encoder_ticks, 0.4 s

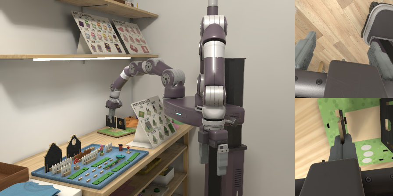R joints 69 67 17 43 3 39 -9, 284 -747 122, 12 -22 -97, -89 -46 -1, 5. L joints 60 17 37 97 0 29 -60, 239 498 201, 0 0 -100, 0 -100 0, 94. Torso joints 805. Base. Camera 743 1289 550, -34 -93 -14, -94 34 -1
2833,2813,2237,2537,2085,2489,1951,5,2732,2246,2466,3152,2048,2378,1363,94,805,0,0,2048

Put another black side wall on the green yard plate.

2837,2860,2218,2501,2087,2495,1940,0,2732,2246,2466,3152,2048,2377,1363,94,805,0,0,2048
